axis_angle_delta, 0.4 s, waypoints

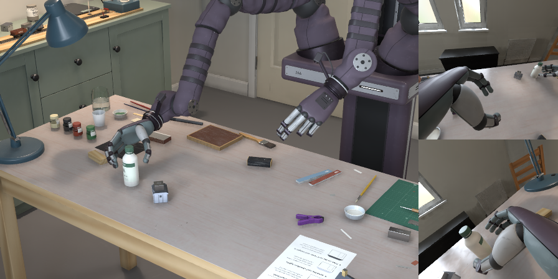R 853 -304 63, 70 56 -44, 62 -79 0, 72, tips 15 -2 140, 22 85 141, 4 85 141, -13 86 136, -27 88 120. L 659 93 187, 5 -57 -82, -100 -9 0, 48, tips 15 -10 140, 23 -73 141, 7 -73 140, -9 -32 70, -22 -32 62. Camera 2006 874 889, -72 -55 -43, -61 79 -2

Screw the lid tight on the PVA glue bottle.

right position: -5.3 -4.2 4.3; rotation: 0.63 0.13 0.77 0.1; gripper: 7.2; thumb: 0.0 0.0 0.0; index: 0.0 0.0 0.0; middle: 0.0 0.0 0.0; ring: 0.0 0.1 0.0; little: 0.0 0.0 0.0
left position: 0.0 0.0 0.0; gripper: 4.8; thumb: 0.0 0.0 0.0; middle: 0.0 0.0 0.0; ring: 0.0 0.0 0.0; little: 0.0 0.0 -0.1
